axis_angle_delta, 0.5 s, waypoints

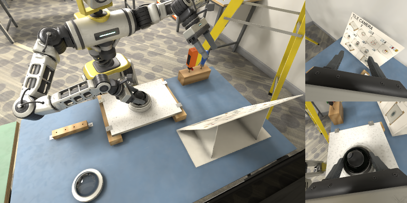R 335 25 111, 9 70 -71, 99 -12 1, 76. L 453 305 339, 72 26 -64, 34 -94 0, 72. Base. Camera 814 -197 705, -54 34 -77, 53 85 1

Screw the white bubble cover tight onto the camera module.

right position: 0.0 -0.1 0.0; gripper: 9.6
left position: 0.0 0.0 0.0
base: 0.0 0.0 0.0
